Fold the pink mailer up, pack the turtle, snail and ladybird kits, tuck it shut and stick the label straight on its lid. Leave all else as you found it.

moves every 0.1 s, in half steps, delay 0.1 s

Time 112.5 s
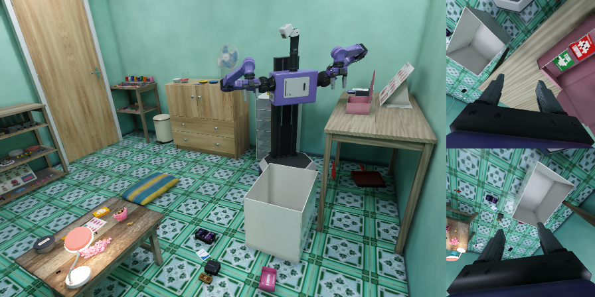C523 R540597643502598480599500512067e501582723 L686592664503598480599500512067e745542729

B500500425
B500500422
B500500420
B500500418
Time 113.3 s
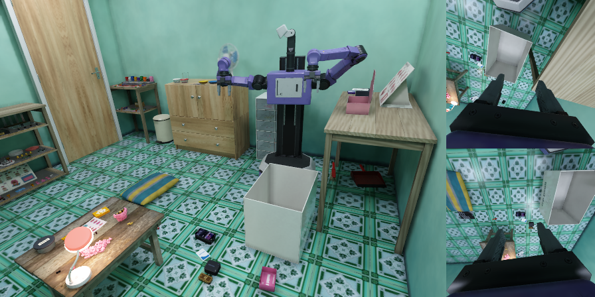C523 R494597701492598481593500464067e497582786 L632592649493598481593500464067e717541681

B500500411
B500500411
B500500411
B500500412
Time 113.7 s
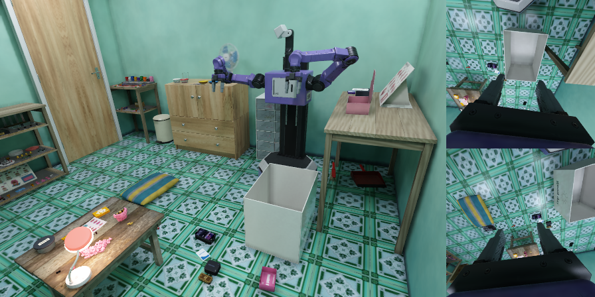C523 R483597739488598483581500441067e508582820 L603592653488598483581500441067e694541662

B500500413
B500500414
B500500415
B500500416
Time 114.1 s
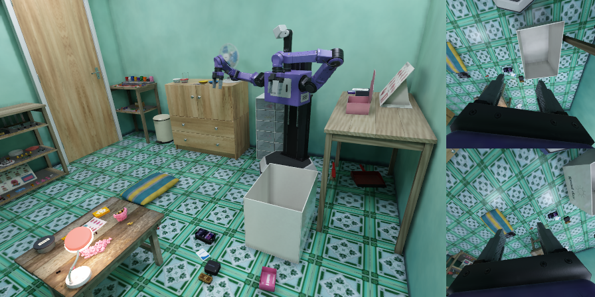C523 R482597777484598487563500422067e527582849 L576592664484598487563500422067e666541649

B500500419
B500500422
R501498498 B500500425
B500500427
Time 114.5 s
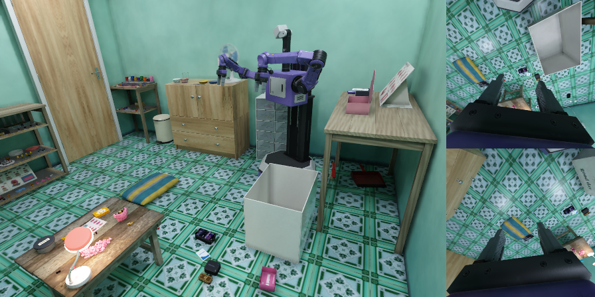C523 R490597813481598491542500409067e551582872 L554592680482598491542500409067e638541644

B500500430
B500500434
B500500438
B500500442
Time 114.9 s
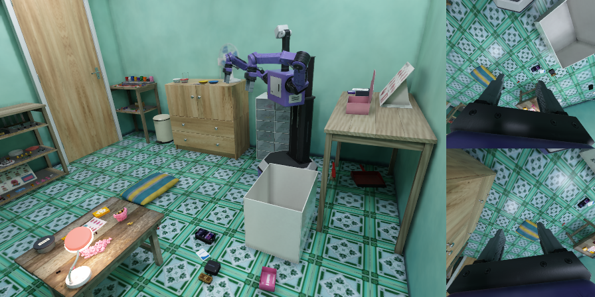C523 R504597841480598495523500403067e575582886 L539592697480598495523500403067e613541645

R499500498 L500500498 B500500447
B500500451
B500500456
B500500460
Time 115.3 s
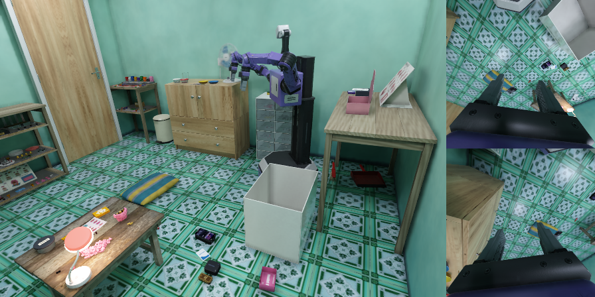C523 R518597860479598499507500400067e596582893 L530592713480598498507500400067e595542649

B500500465
B500500470
B500500476
L500500498 B500500481
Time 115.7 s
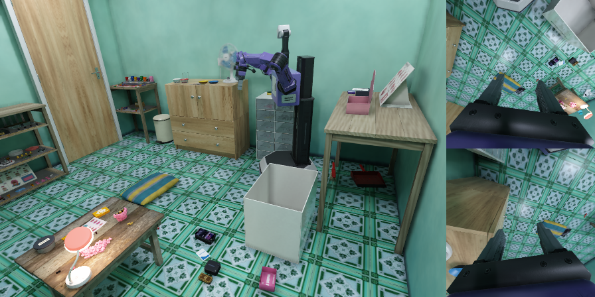C523 R529597871479598501496500400067e610582896 L525592724480598501496500400067e583542654

R498500498 B500500486
B500500492
L502500498
hold
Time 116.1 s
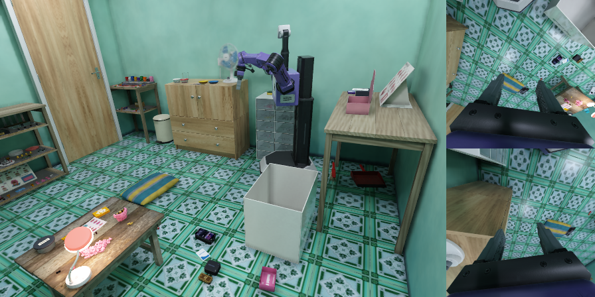C523 R534597876479598502492500400067e616582897 L523592729480598502492500400067e578542656

hold
hold
hold
E503500
E516503
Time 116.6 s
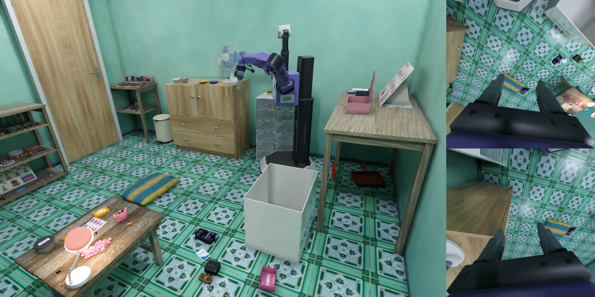C523 R533597876480598502492500400067e616581897 L524592728480598502492500400067e578542656

E541508
E572514
E603520
E630526
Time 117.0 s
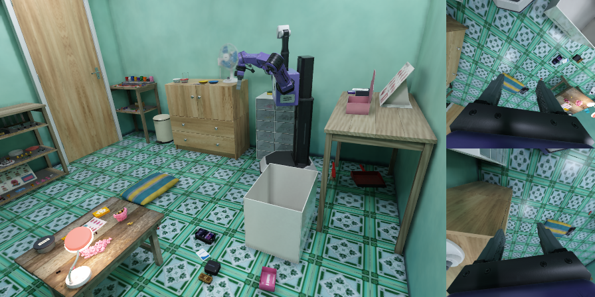C523 R533597875480598502492500400067e616581897 L524592728480598502492500400067e578542656

E649530
E660532
E661532
E654530
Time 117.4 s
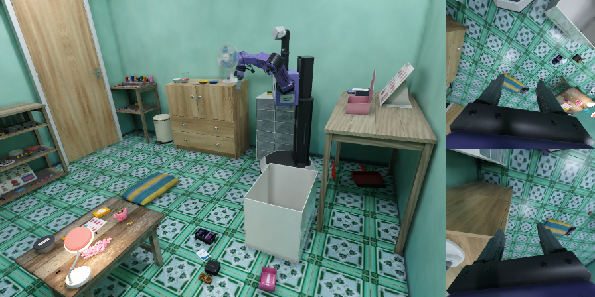C523 R533597875480598502492500400067e616581897 L524592728480598502492500400067e578542656

E637527
E612522
E580516
E547509
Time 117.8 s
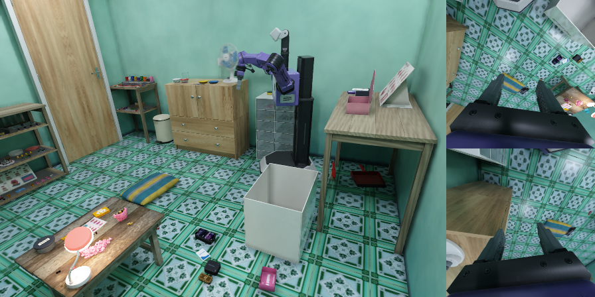C523 R533597875480598502492500400067e616581897 L524592728480598502492500400067e578542656

hold
hold
hold
hold
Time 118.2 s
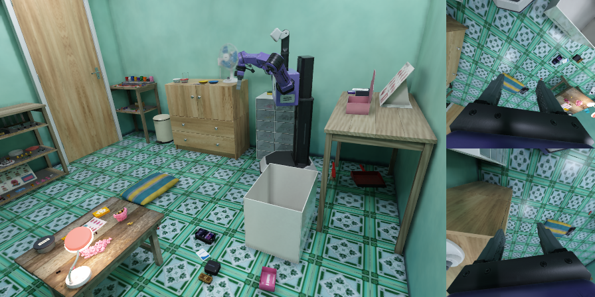C523 R533597875480598502492500400067e616581897 L524592728480598502492500400067e578542656

hold
hold
B502500499
B511500492
B526500481
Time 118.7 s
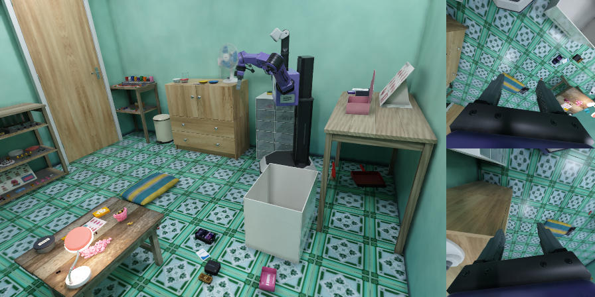C523 R533597876479598502491500400067e616581897 L523592728479598502491500400067e578542656

B540499471
R492506503 B546499466
B543499469
L502498502 B532499477
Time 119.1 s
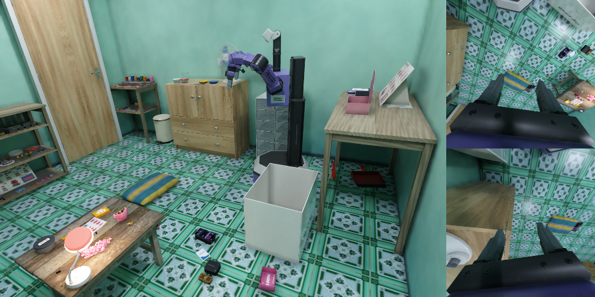C523 R527597884480598503484500401067e611581899 L506592738480598503484500401067e556542661

B516500489
R505496497 L507496496 B506500501
B507500509
R500498498 B515500514
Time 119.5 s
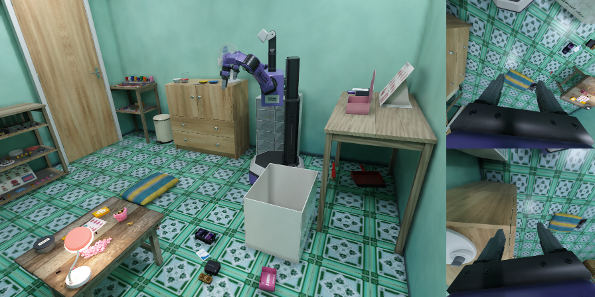C523 R523597889480598504481500402067e608582901 L497592744480598504481500402067e543542666

B523500519
B530500524
B536501529
R500498498 B542501535
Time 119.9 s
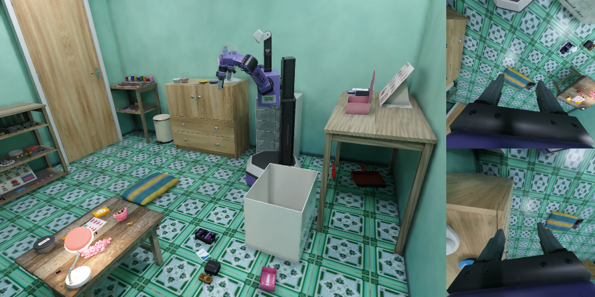C523 R506597886480598503486500401067e592581903 L488592739480598503486500401067e540542664

B547502539
L498502498 B552502542
R496502498 L498502498 B557502545
B562503548
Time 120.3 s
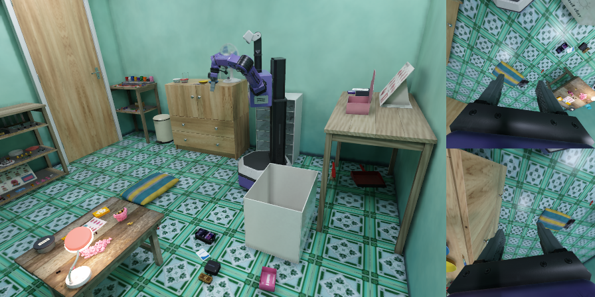C523 R471597876479598500498500400067e557581903 L472592728479598500498500400067e532542660

B565503553
B568503555
B571504556
B573504559
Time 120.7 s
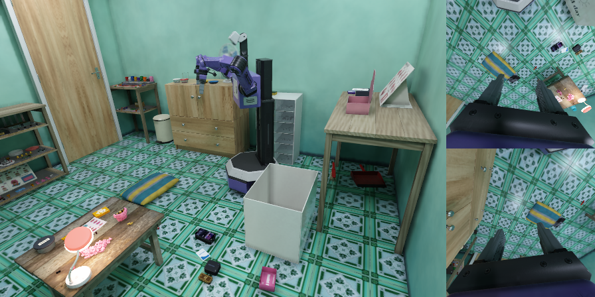C523 R428597856480598497514500401067e510581897 L451592710480598497514500401067e522542653

B574504559
B574504558
B574504559
R501498498 B573504558
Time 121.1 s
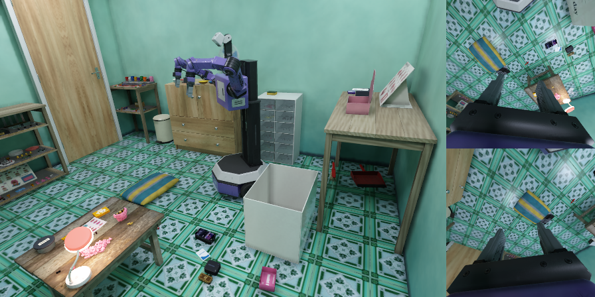C523 R383597826481598494531500405067e457581881 L432592687481598493531500405067e512542643

B572504557
B570504556
B567504553
B564504550
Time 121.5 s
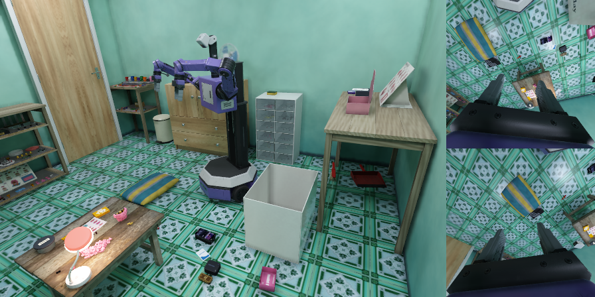C523 R345597790482598491547500412067e409581857 L417592662482598490547500412067e504542632

B560503547
B555503543
B550503539
R503498502 B545502535
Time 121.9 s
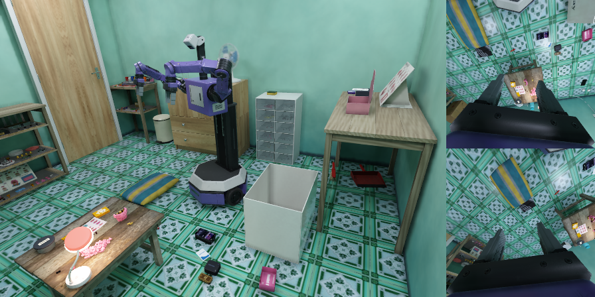C523 R320597756484598488559500419067e372581830 L409592639484598488559500419067e499542621

B540502529
B534502525
B527501521
R503498503 B520501514
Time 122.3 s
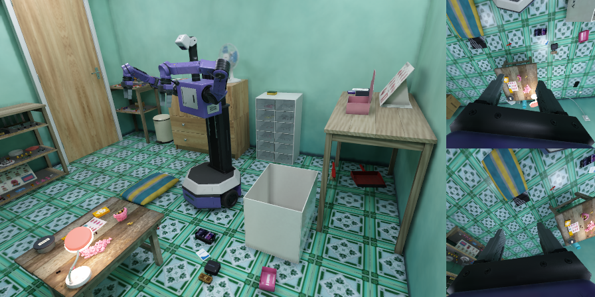C523 R306597732485598487566500425067e349581809 L405592624485598487566500425067e496542614

R503498505 L502498504 B513501509
B506501505
L500498503 B504501497
B507501486
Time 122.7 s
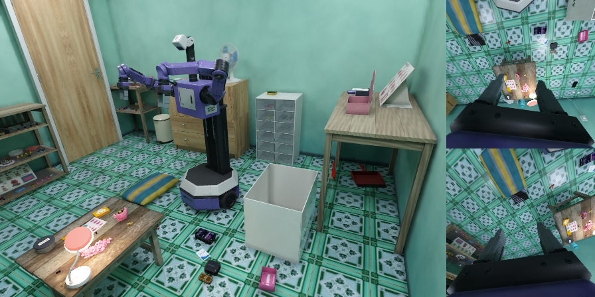C523 R302597727485598486567500426067e342581802 L404592620485598486567500426067e494542611

B514500470
R497502500 L494502497 B520500454
B526499440
R498502503 L496500502 B530499428
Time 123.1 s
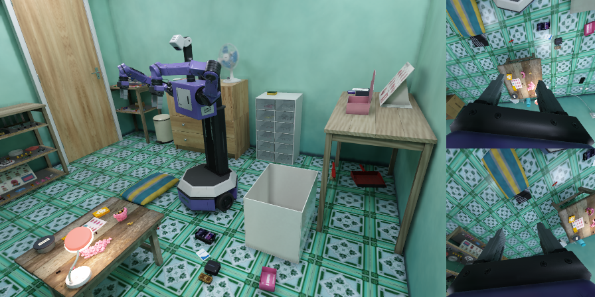C523 R299597736484598488561500421067e344581806 L390592620484598487561500421067e483542605

B532498420
B533498417
R501500503 L499500502 B534497418
B532497422
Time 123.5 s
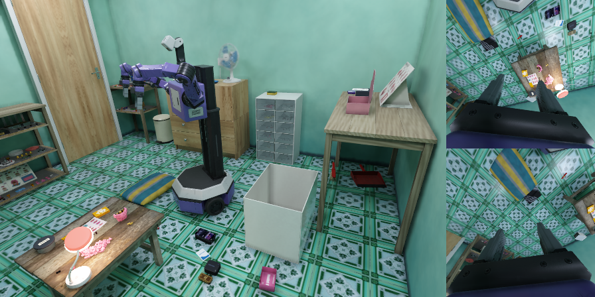C523 R294597760481598491543500410067e353582818 L359592627482598491543500410067e448541593

B529498430
B525498442
R503498499 B519498454
B512499468
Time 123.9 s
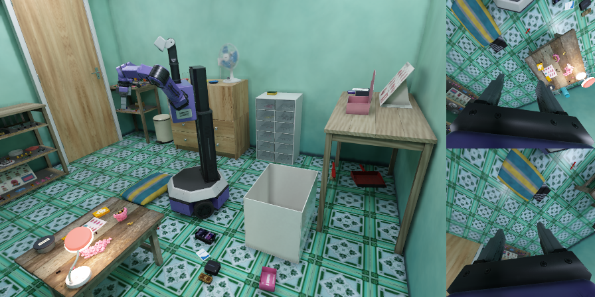C523 R295597781480598495525500403067e364582828 L334592639480598495525500403067e413541589

R500498498 L504498499 B506499487
R501498496 L507498497
hold
hold
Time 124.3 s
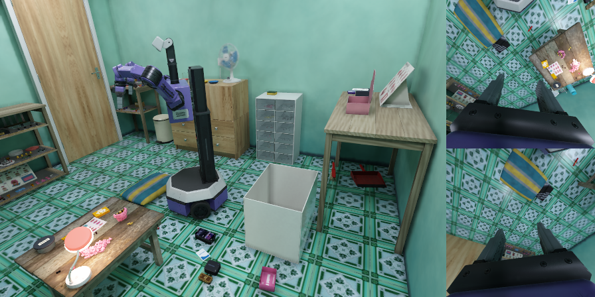C523 R296597786480598496521500402067e368582830 L330592642480598495521500402067e403541589

hold
hold
hold
hold
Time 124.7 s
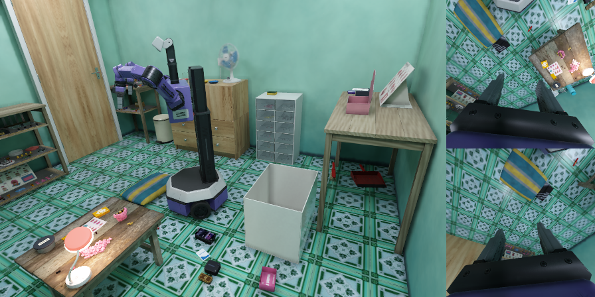C523 R295597785480598496522500402067e368581830 L330592642480598495522500402067e404542589

R500504500 L500504500
R500516500e500516500 L500516500e500516500
R500534500e500534500 L500534500e500534500
R500552500e500552500 L500552500e500550500
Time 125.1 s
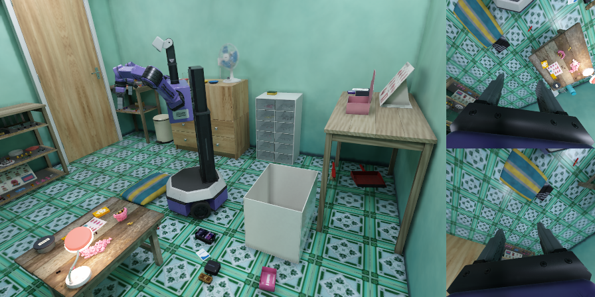C523 R295598785480598496522500402067e368582830 L330593642480598495522500402067e404542589

R500564500e502560500 L500564500e498558498
R500564500e502560500 L500564500e498558498
R500560500e502556500 L500560500e500556498
R500546500e498550500 L500548500e502552502
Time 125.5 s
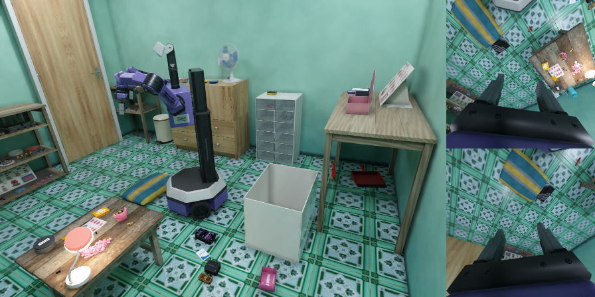C523 R295608785480598496522500402067e368591830 L330603642480598495522500402067e404550588

R500530500e497536497 L500530500e502540502
hold
hold
hold
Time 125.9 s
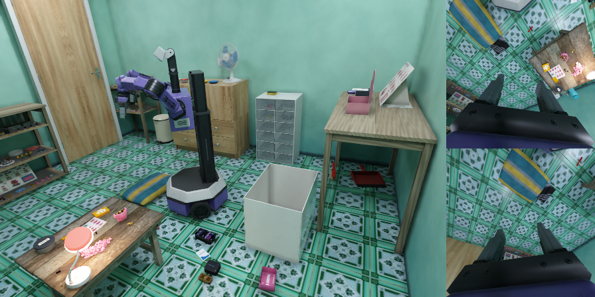C523 R295613785480598496522500402067e368597830 L330608642480598495522500402067e404557589

hold
L488538473497494503500
L477574448496488507503
L466604425496482509500
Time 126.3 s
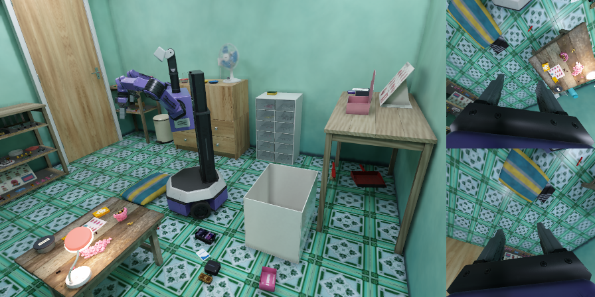C523 R295613785480598496522500402067e367597830 L329610640479598494523499403067e404558588

L463616418495480511500e495556460
L461618416493480511500e492558461
L463618416493480511500e489560465
L463618416493480511500e490556471
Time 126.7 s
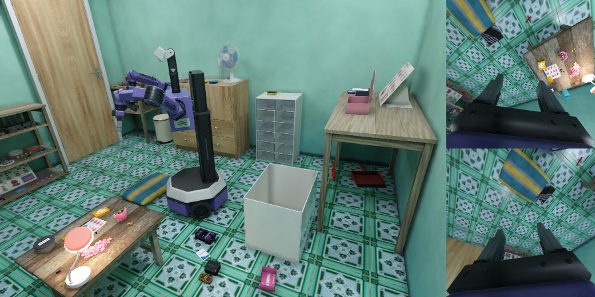C523 R295613785480598496522500402067e368597830 L323628627475596489533498406070e403566582

L461618416493480511503e487554475
L462618414493480513500e486552479
L462618414493480513500e481550483
L462618414493478513500e481546485
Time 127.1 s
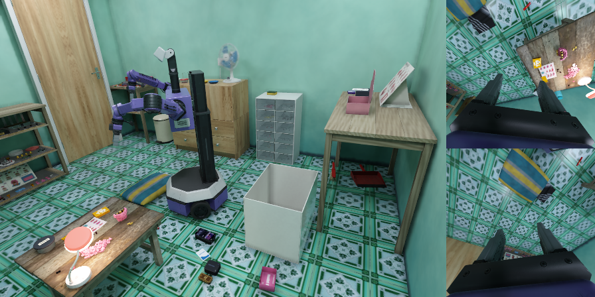C523 R295613785480598496522500402067e368597830 L317647614471594483544497410073e401574578

L464618414493478513503e475542490
L462618414493478513500e469544493
L462618414491480512500e464546496
L462618414492480510500
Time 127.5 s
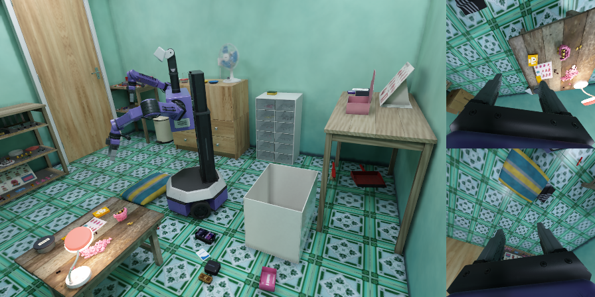C523 R295613785480598496522500402067e368597830 L311666600468592476555497416076e397581576

L462618414493480511500
L462616414493480513500
L464616414493480513503
L463616416493480513500
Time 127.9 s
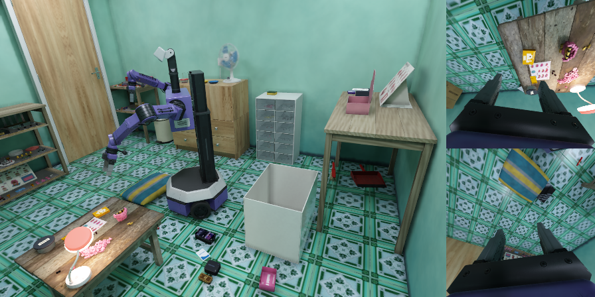C523 R295613785480598496522500402067e368597830 L305684587466589469564498423076e390588577

L463618416493480513500e442568520
L464622422493482511500e441576526
L470626432494484509500e442584530
L478634452496490507500
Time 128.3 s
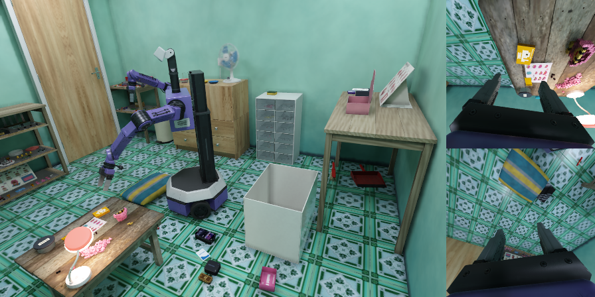C523 R295613785480598496522500402067e368597830 L299704573465585462572499430079e380598580

L488632473
L494598490499498504500
L496556499
L498522502
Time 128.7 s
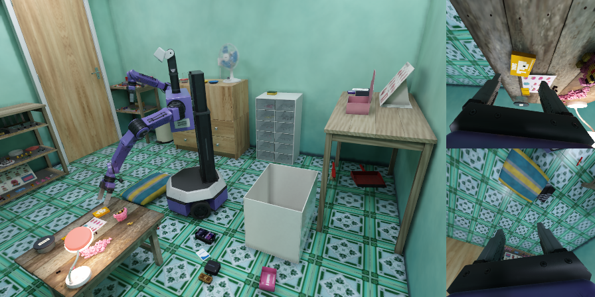C523 R295613785480598496522500402067e367598830 L297723569464584460574499433079e372612586

hold
hold
hold
hold
hold
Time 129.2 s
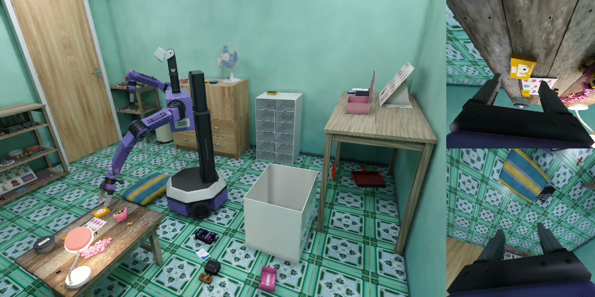C523 R295613785480598496522500402067e367598830 L297724569463584460574500433079e371614587

L498498500
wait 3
L485530484500498500500
L474560470500496500500
L474576470
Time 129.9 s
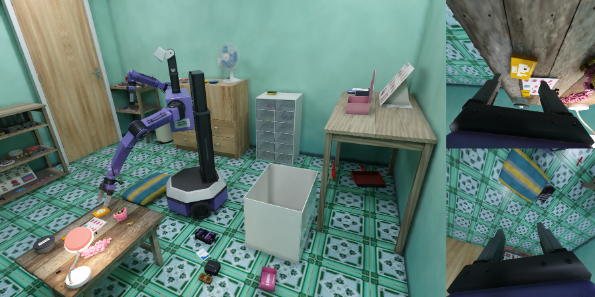C523 R295613785480598496522500402067e367598830 L296726568464584459574500433079e370614588

L482568480
L492544492
hold
hold
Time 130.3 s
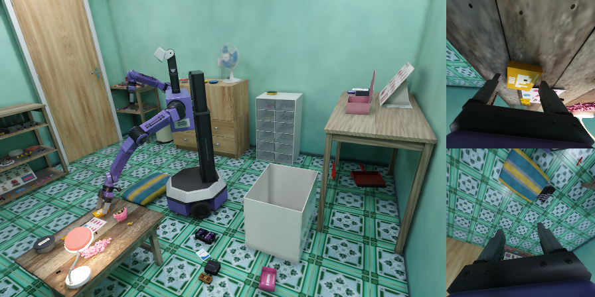C523 R295613785480598496522500402067e367598830 L293736564464584459575500434079e366625595

hold
hold
L500500500500500500497
hold
hold
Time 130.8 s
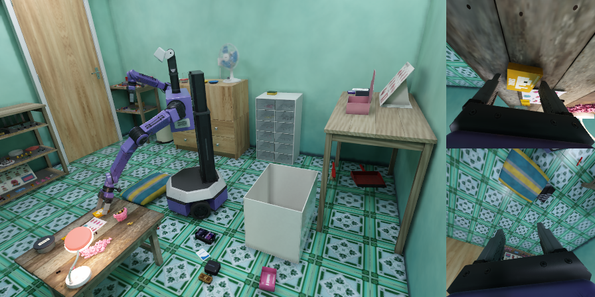C523 R295613785480598496522500402067e367598830 L293737564464584459575500434078e366626596

L500500500500500500497
hold
L500500500500500500497
hold
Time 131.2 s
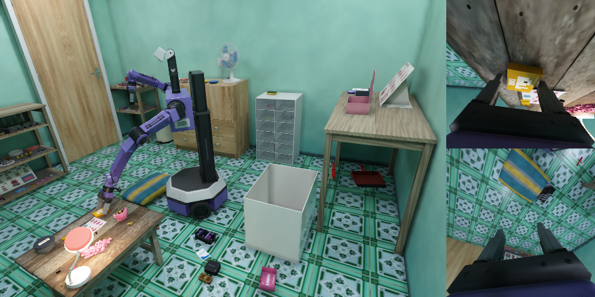C523 R295613785480598496522500402067e367598830 L293737564464584459575500434073e366626596

L500500500500500500497
hold
L500500500500500500497
hold
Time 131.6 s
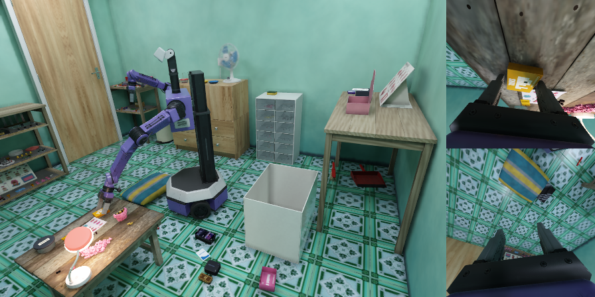C523 R295613785480598496522500402067e367598830 L293737564464584459575500434067e366626596

L500500500500500500497
hold
L500500500500500500497
hold
